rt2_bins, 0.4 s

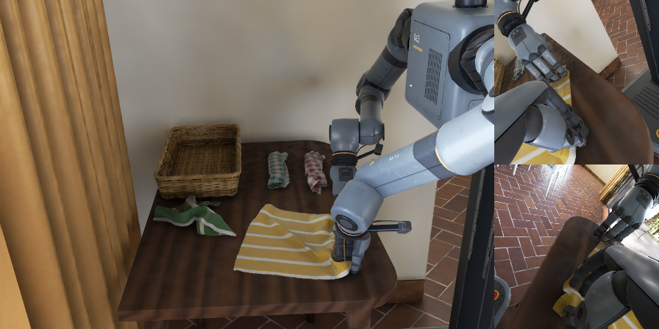R 276 -8 16, 1 1 -100, 15 99 1, 25, tips 17 29 123, 26 72 125, 6 68 124, -14 66 121. L 308 187 24, 0 0 -100, 13 99 0, 0, tips 15 -42 124, 24 -50 125, 6 -53 126, -13 -48 121. Base. Camera 538 1063 648, -1 -92 -40, -100 3 -4

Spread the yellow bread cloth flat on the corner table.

0 128 126 133 128 128 128 183 128 128 128 128 128 128 128 128 128 128 128 128 128 128 126 128 128 128 175 126 164 135 130 100 132 128 109 131 126 111 129 128 128 128
